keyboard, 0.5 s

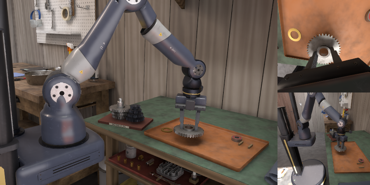R 201 358 923, -1 100 0, 97 1 -26, 44. Base. Camera 422, 1 24 97, 100 -2 0

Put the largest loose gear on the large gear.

> a76 r53 w59 q1 x11
